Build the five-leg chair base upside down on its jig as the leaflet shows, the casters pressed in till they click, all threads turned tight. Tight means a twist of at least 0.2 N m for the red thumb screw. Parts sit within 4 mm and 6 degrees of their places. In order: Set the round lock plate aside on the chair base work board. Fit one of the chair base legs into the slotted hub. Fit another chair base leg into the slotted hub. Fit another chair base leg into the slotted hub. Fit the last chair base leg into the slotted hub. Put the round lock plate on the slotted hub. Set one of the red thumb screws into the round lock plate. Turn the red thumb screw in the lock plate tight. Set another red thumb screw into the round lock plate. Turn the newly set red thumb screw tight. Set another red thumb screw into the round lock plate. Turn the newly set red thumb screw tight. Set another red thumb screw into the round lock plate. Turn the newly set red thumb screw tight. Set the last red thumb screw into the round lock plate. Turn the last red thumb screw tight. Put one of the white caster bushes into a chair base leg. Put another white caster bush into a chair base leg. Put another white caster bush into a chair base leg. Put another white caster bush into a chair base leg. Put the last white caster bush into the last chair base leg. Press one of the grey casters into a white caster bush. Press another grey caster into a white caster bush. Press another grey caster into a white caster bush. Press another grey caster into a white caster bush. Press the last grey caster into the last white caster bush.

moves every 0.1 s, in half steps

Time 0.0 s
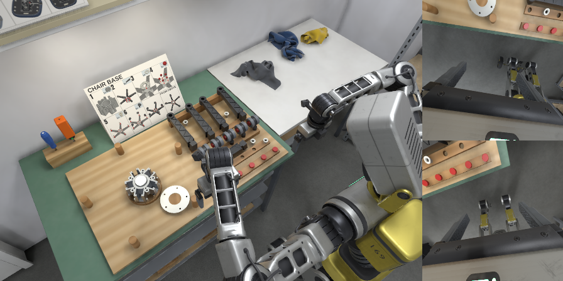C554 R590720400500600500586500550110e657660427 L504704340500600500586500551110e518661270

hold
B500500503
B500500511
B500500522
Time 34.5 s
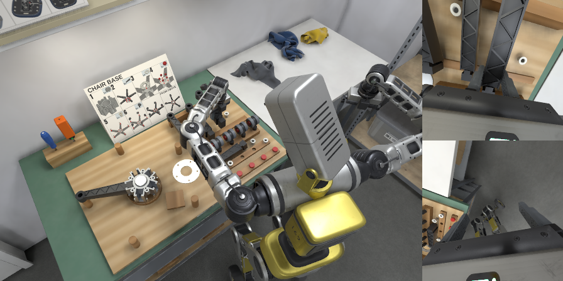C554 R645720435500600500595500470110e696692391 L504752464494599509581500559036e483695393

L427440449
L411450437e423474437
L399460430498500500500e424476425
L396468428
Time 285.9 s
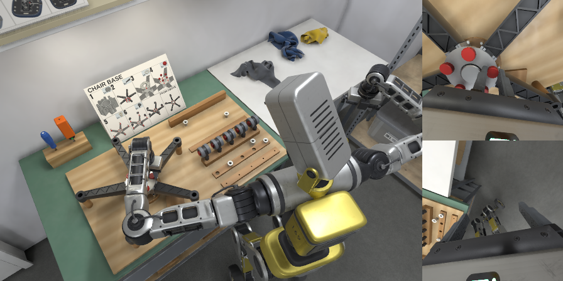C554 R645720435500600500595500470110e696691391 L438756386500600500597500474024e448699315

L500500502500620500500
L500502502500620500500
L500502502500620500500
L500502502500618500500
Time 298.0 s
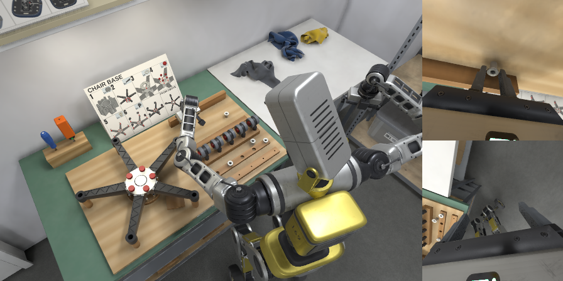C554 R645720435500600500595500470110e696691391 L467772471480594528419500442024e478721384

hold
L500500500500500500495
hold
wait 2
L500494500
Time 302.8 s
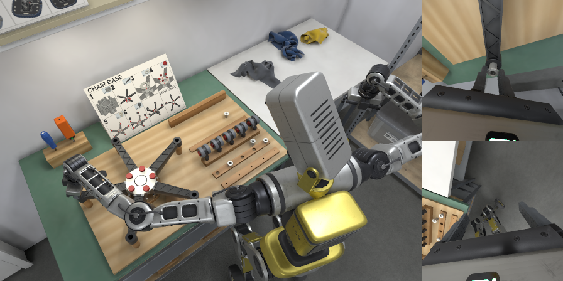C554 R645720435500600500595500470110e696691391 L369749364466594498504499400024e447703324

L500512500
hold
L500500500
L500500500500500500505
hold
L500500500
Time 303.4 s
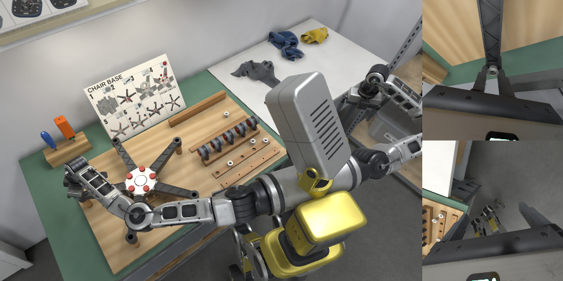C554 R645720435500600500595500470110e696691391 L369751364466594498504499400024e447704324

hold
hold
L500500500500500500515
hold
hold
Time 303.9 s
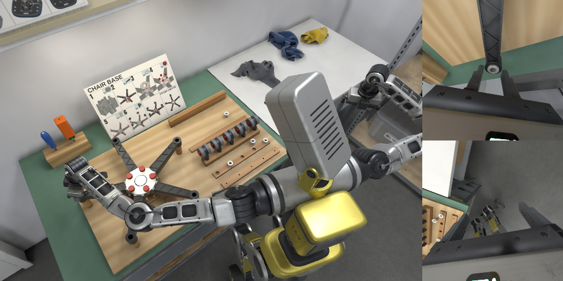C554 R645720435500600500595500470110e696691391 L369751364466594498504499400039e447704324

hold
L500494500
L500486500
L512478503500504498500
L533474510496512498500
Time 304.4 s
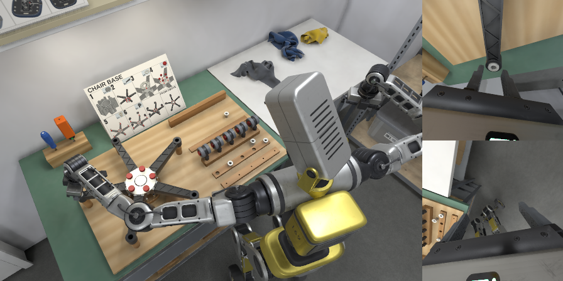C554 R645720435500600500595500470110e696691391 L370748365466594499503500400039e447703323

L558476519493522495500
L584482526491530493500
L603488532489536493500
L615492533487542490500
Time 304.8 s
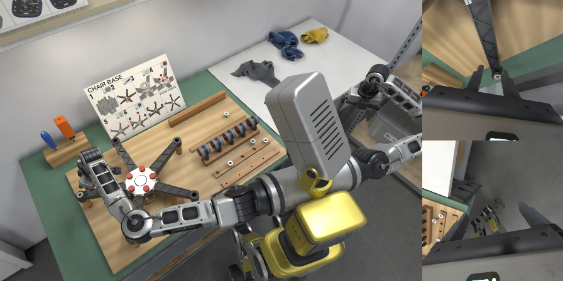C554 R645720435500600500595500470110e696691391 L384744369469595499485494401039e448696313

L621496536487546488500
L624498538487546488500
L624500538487546490500
L622502538489546491500
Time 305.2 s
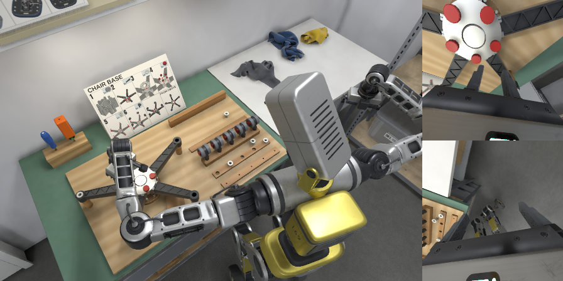C554 R645720435500600500595500470110e696691391 L411743377474597499452486413039e449691310

L622504538491546489500
L622504540491546489500
L622504540491546489500
L622506540491548491500e492548551
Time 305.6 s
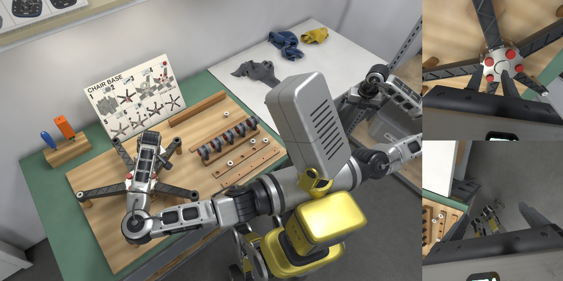C554 R645720435500600500595500470110e696691391 L441744386482598499422485440039e448698315

L622510540493548491500e495544562
L622510540493546489500e498552568
L622512538495546489500e505556577
L622514538495546491500e508538586
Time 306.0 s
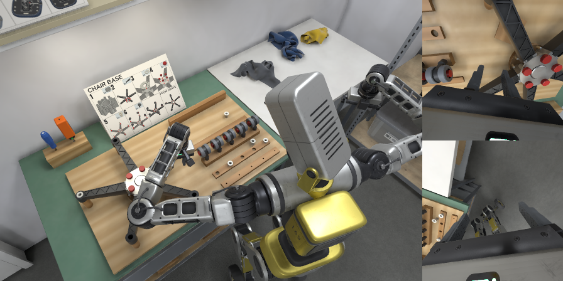C554 R645720435500600500595500470110e696691391 L469746394488599500405488472039e448709330

L622516538495546491500e508510587
L620518538497546490500e514494590
L619524536497546490500e520494591
L619528536497546492500e529508594
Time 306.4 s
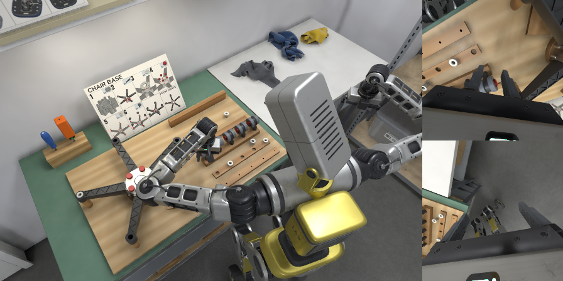C554 R645720435500600500595500470110e696692391 L495751402494600500401494508039e451710350

L609532535499542492500
L593536531501536492500
L572538522501528494500
L553538516501520494500
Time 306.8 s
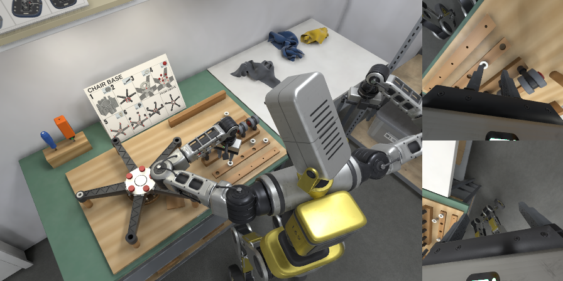C554 R645720435500600500595500470110e696691391 L516758409498600500407498536039e460716367

L533534510500512496500
L516524504
L504514500500502500500
L500506500
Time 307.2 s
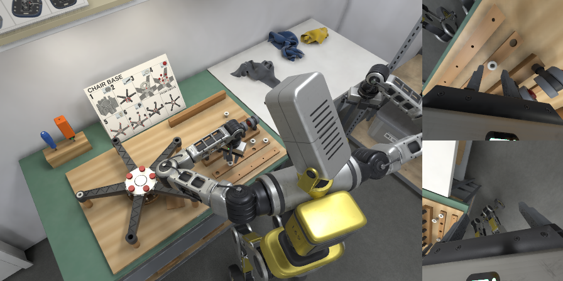C554 R645720435500600500595500470110e696691391 L521764410500600500409500541039e462719369

hold
hold
L500506500
L500512502
L500522502
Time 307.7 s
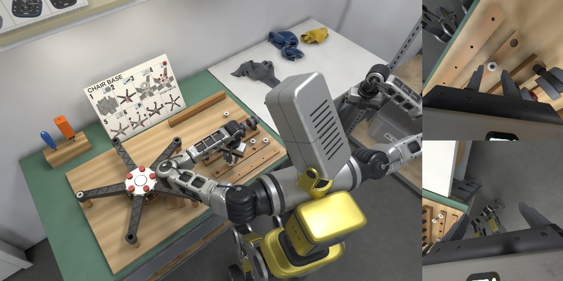C554 R645720435500600500595500470110e696692391 L521765410500600500409500541039e463719369

L500530500
L500528500
L500520500
L500510500
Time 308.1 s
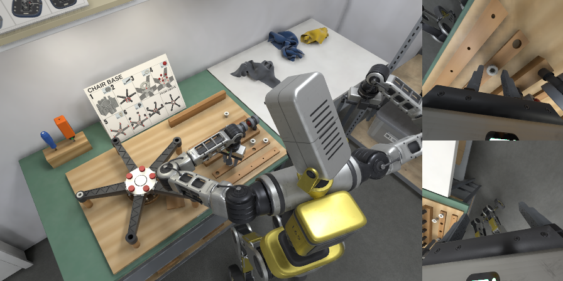C554 R645720435500600500595500470110e696692391 L521771410500600500409500541039e463722368

L500504500
L500502500
hold
L500500500500500498495
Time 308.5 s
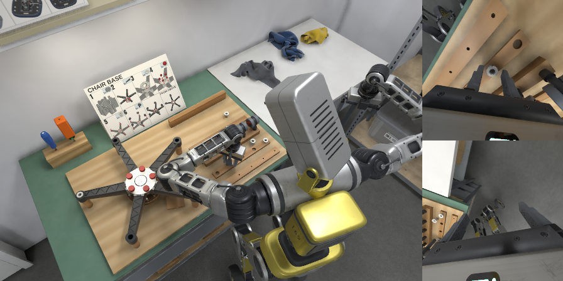C554 R645720435500600500595500470110e696692391 L521772410500600500409500541039e463722368

hold
L500500498500500500495
hold
L502500500500500500495
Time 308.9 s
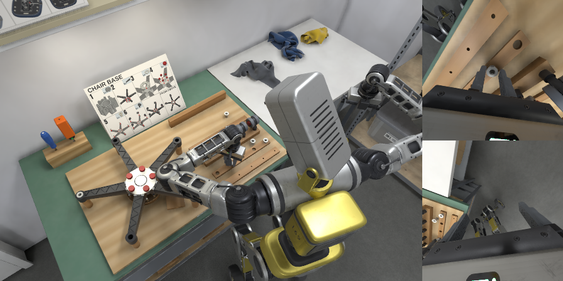C554 R645720435500600500595500470110e696691391 L521772410500600500409500541029e463722367

hold
L500500500500500500495
hold
L500500500500500500495
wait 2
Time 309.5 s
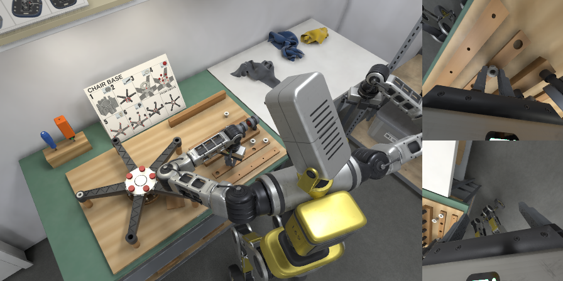C554 R645720435500600500595500470110e696691391 L521772410500600500409500541024e463722367

L500494500
L498484500
L498468500
L494456499500498500500
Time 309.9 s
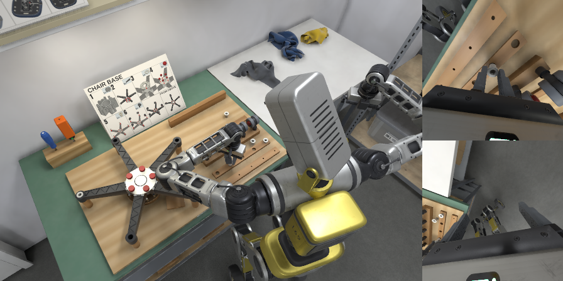C554 R645720435500600500595500470110e696691391 L521766410500600500409500541024e463720368

L479444494500492500500
L459438485500484500500
L436438475500476500500
L416444464500468500500
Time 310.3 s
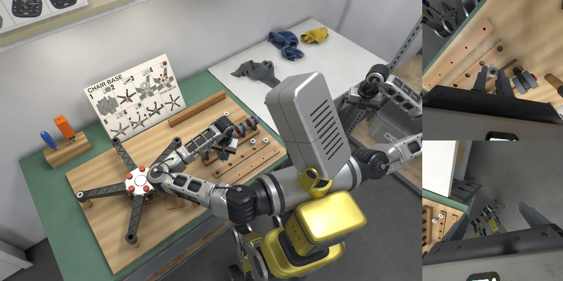C554 R645720435500600500595500470110e696692391 L510753406501600501404500527024e457714362

L400452456498462500500
L393460447498458502500
L390468441498454502500
L392474437500452500500
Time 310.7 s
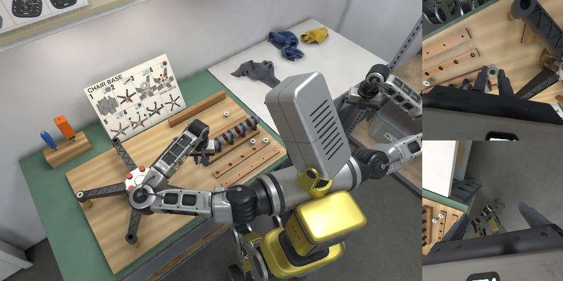C554 R645720435499600500595500470110e696692391 L486745394500600500400500494024e447705338

L395478432500452500500
L398482426500452502500
L400486420498452502500
L403488416500452500500
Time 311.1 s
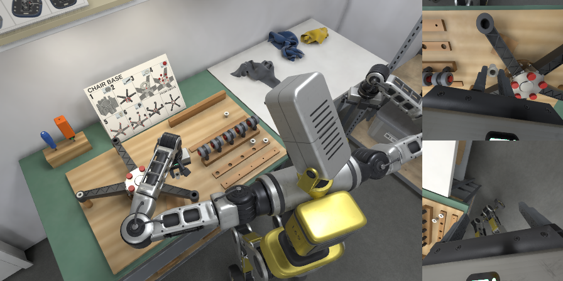C554 R645720435499600500595500470110e696692391 L463741377500600500409500458024e449693310

L410492411500450500500e545448392
L414494406500450502500e551458405
L419496402500450500500
L423500397498450500500
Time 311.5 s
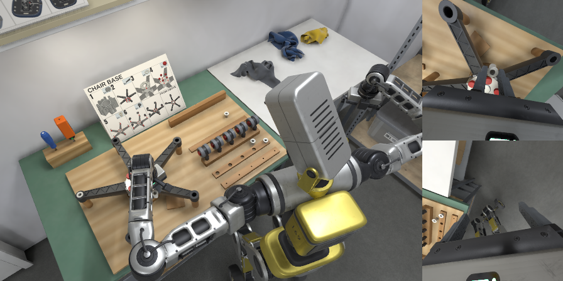C554 R645720435500600500595500470110e696691391 L444740356500600501432501427024e460682288

L430504393498452502500
L436506394500454502500
L445506401500458500500
L457508415500464500500
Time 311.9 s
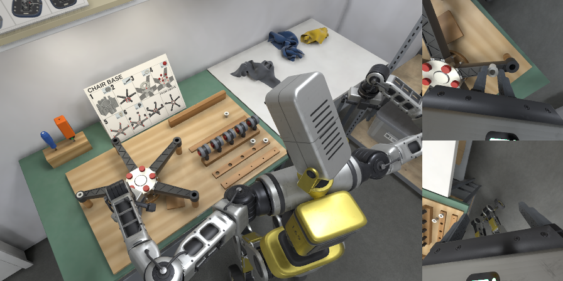C554 R645720435500600500595500470110e696691391 L431741334500600501461501408024e472676276

L470512432498472502500e524498481
L478514447498480502500e518506484
L486512466500488500500e509502493
L492510483500492500500e504500496
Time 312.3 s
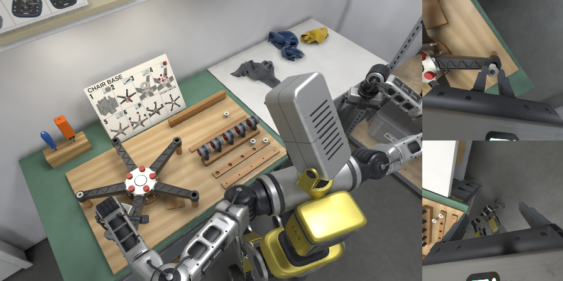C554 R645720435500600500595500470110e696692391 L427744324500600500474500404024e476676272

L497506494
hold
L500500500
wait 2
L500502500
L500504500500500498500
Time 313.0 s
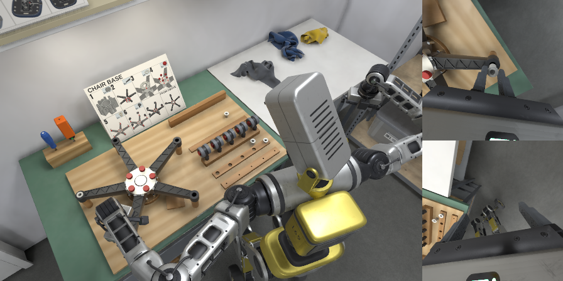C554 R645720435500600500595500470110e696692391 L426745323499600500475500403024e476677272

L500510500
L500514500
L500518500
L500522500
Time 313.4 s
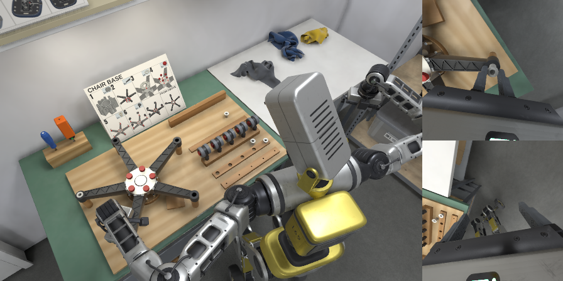C554 R645720435500600500595500470110e696692391 L426748323500600500475500403024e475677273

L500522500
L500518500
L500512500
L500506500
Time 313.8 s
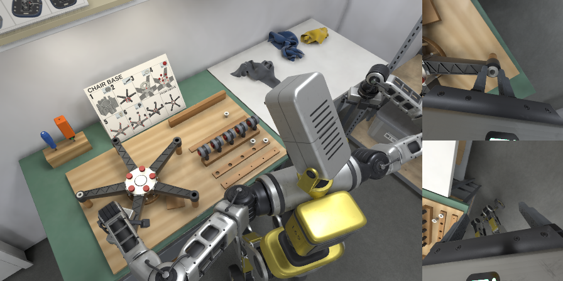C554 R645720435500600500595500470110e696692391 L426752323500600500475500403024e475678273

hold
hold
L500500500500500500515
hold
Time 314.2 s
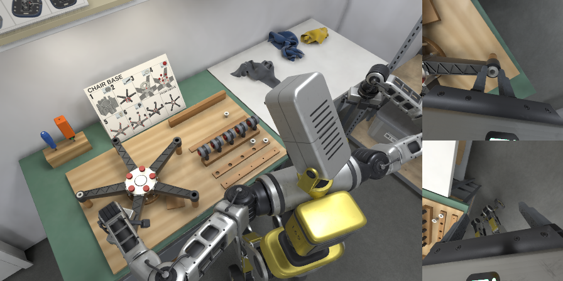C554 R645720435500600500595500470110e696692391 L426752323500600500475500403024e475678273

hold
hold
L500498500
L500490500
L502482502
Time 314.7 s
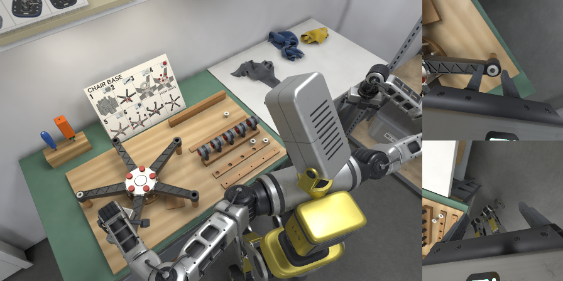C554 R645720435500600500595500470110e696692391 L426750323500600500475500403039e475678273

L512478519502504500500
L523476541502508500500
L537480567504514500500
L548484586506518501500
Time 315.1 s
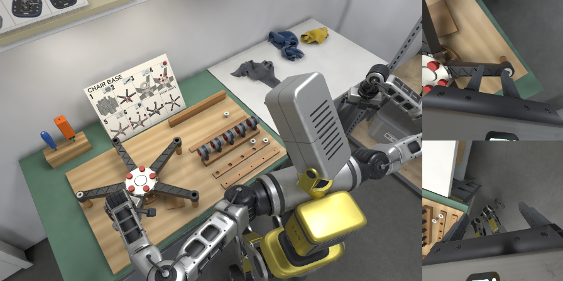C554 R645720435500600500595500470110e696692391 L433746334500600503467502406039e474677274

L557490599508522501500
L560492606510524501500
L562494610510524503500
L564496612508524503500
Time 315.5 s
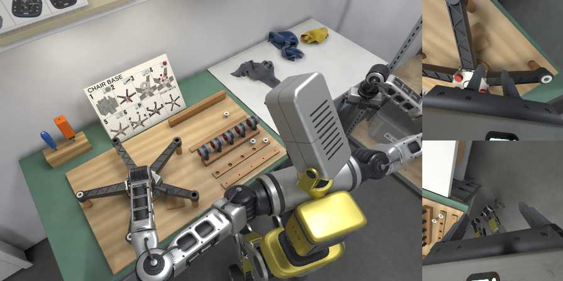C554 R645720435500600500595500470110e696692391 L446744358499600509450507413039e465680282

L564498612508524503500
L562500610510522503500
L562500610510522503500
L562502610510524503500
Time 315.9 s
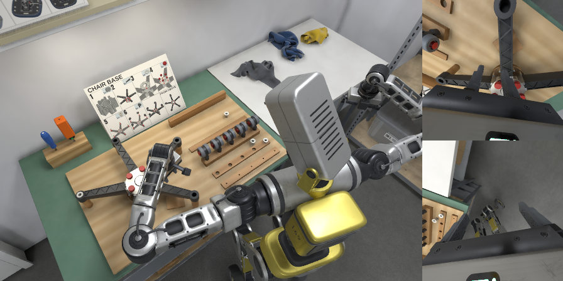C554 R645720435500600500595500470110e696692391 L460744383498599516436511424039e453688300

L562504610509524505500
L562504610509524505500
L562504612509522505500e486546625
L562504612507522507500e498540627
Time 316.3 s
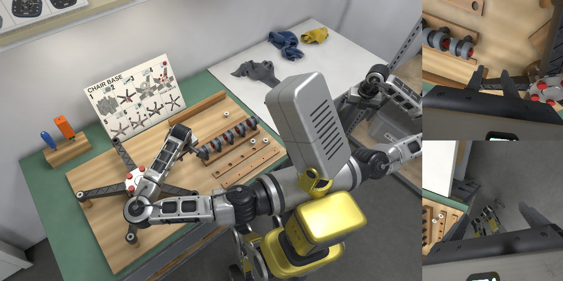C554 R645720435500600500595500470110e696691391 L473745404498598521424513436039e446700326

L564506610509524507500e510534622
L564508610509524507500e521528617
L562508610509524507500
L562510610509522507500
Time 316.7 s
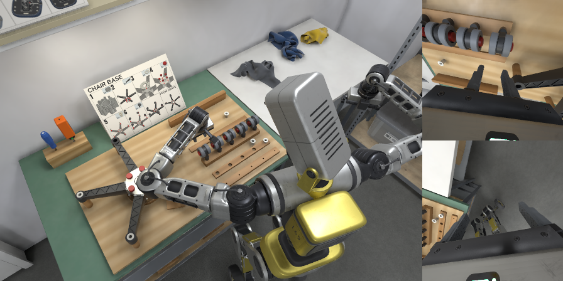C554 R645720435500600500595500470110e696692391 L488747431497596528412511453039e451706353

L562514610509522507500
L562516610509522509500
L562516610509522509500
L562518610509524509500
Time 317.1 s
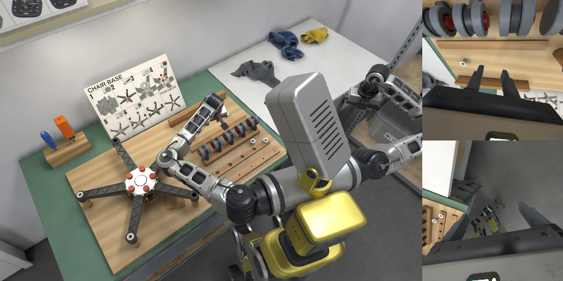C554 R645720435500600500595500470110e696692391 L503750456496594534405507469039e464709375

L560524608509524509500
L558528605509522509500
L552530593509518509500
L541534577507514507500
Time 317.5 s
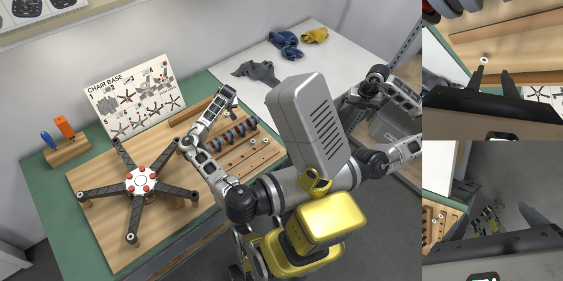C554 R645720435500600500595500470110e696692391 L515756477496592540401502485039e482710391

L528536558506512505500
L518536538504508504500
L510530521504504502500
L503520510
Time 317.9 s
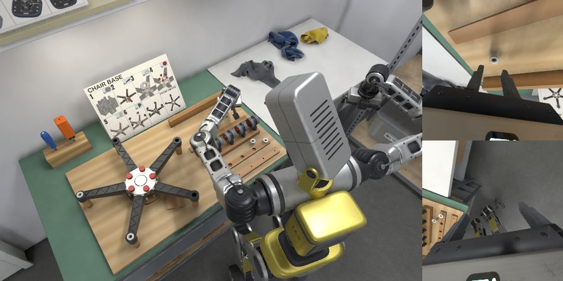C554 R645720435500600500595500470110e696692391 L519763485495591542401500490039e492712396

L498510504
hold
hold
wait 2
L500506498
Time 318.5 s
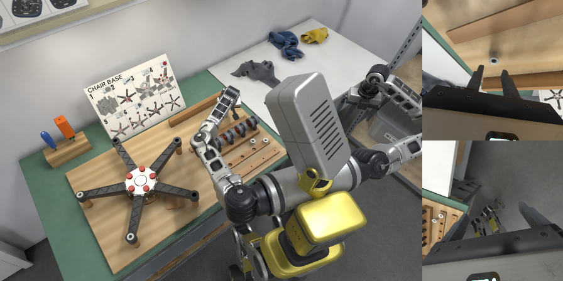C554 R645720435500600500595500470110e696692391 L519763485495591542401500490039e492713396

L500514498
L500526498
L500532498
L500528500
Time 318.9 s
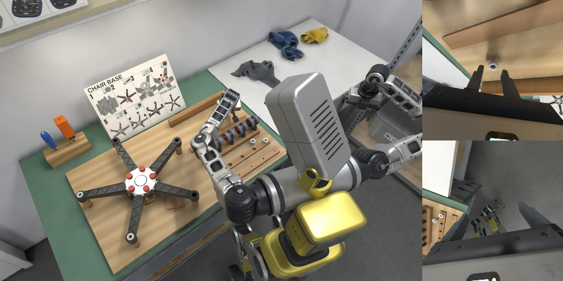C554 R645720435500600500595500470110e696692391 L519768484496591542401500490039e493715395

L500520500
L500514500
hold
hold
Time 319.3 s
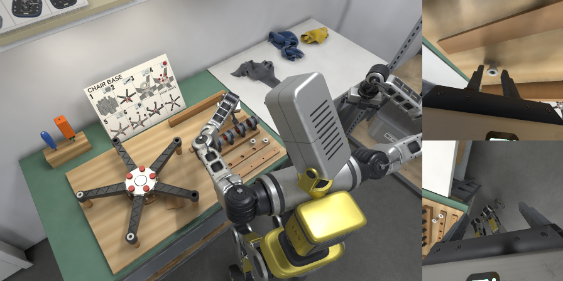C554 R645720435500600500595500470110e696692391 L519772485496591542401500490039e494716395

L500500500500500500495
hold
L500500500500500500495
hold
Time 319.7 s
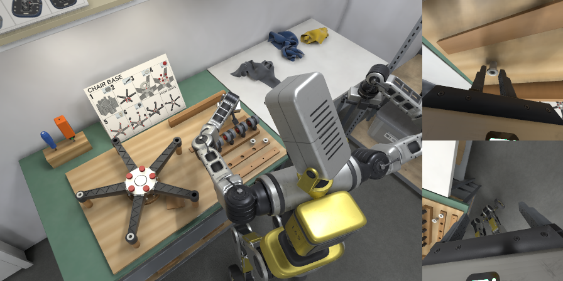C554 R645720435500600500595500470110e696692391 L519772485496591542401500490029e494716395

L500500500500500500495
hold
L500500500500500500495
hold
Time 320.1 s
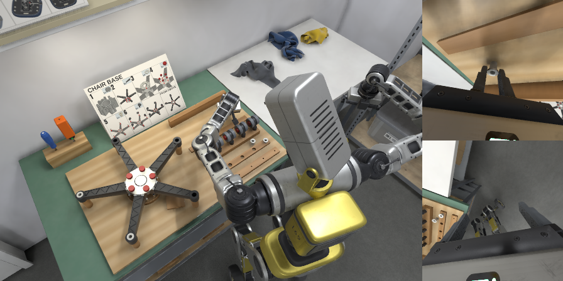C554 R645720435500600500595500470110e696692391 L519772485496591542401500490024e494716395

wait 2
L500492500500500500505
L500484500
L498468500
L494456497
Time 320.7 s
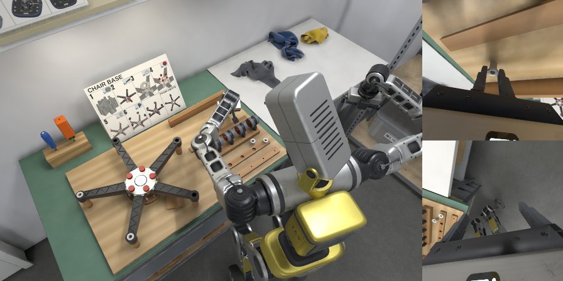C554 R645720435500600500595500470110e696692391 L519768485496591542401500490024e493715395

L479444490498496500500
L462436484498490498500
L435438472496484498500e446466478
L412444462494480497500
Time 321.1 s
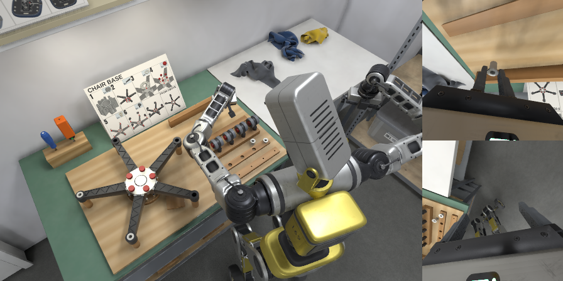C554 R645720435500600500595500470110e696691391 L513756482494591541401501485024e484709393

L394452456496476500500
L387462451496472500500
L381468450496472500500
L379474448496472500500
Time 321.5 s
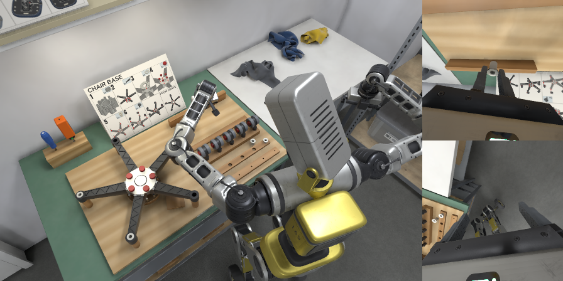C554 R645720435499600500595500470110e696691391 L486745470487592536407501464024e470705383

L377480448496470500500
L377484448496470500500
L377486448498470500500
L377490448500470502500
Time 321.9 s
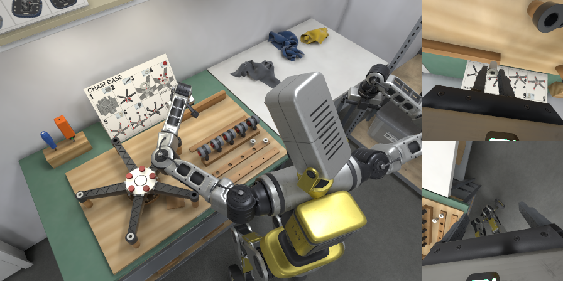C554 R645720435499600500595500470110e696691391 L458741459480593531418500443024e460703372

L377494448500470502500e469484452
L377496446500472502500e474486461
L375496447500472502500
L375500447502470504500
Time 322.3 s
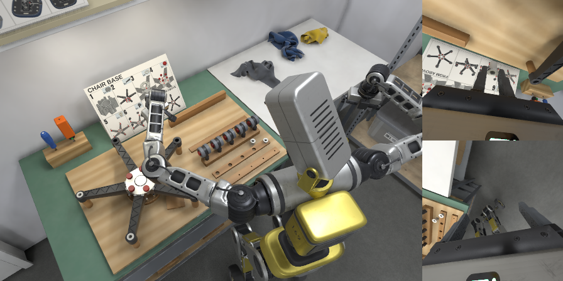C554 R645720435500600500595500470110e696691391 L431740447472593525432500426024e454701363

L377502448502470504500
L379504448502472504500
L393506453504474504500
L410508459504478504500
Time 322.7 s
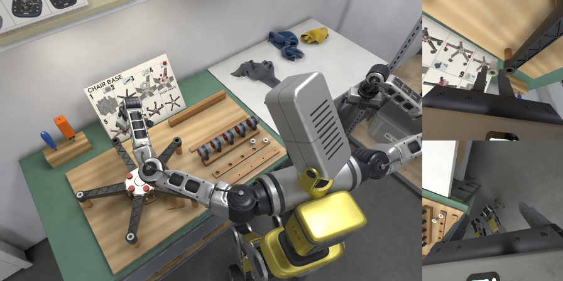C554 R645720435500600500595500470110e696691391 L405741436465592520450500413024e453700360

L427510469502482504500
L444512479502486504500
L467512488502492502500
L483512492
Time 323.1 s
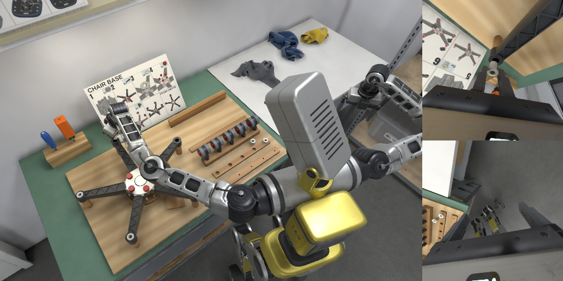C554 R645720435500600500595500470110e696691391 L393744431462591517459500409024e454700362

hold
L498502500
hold
hold
L502502500
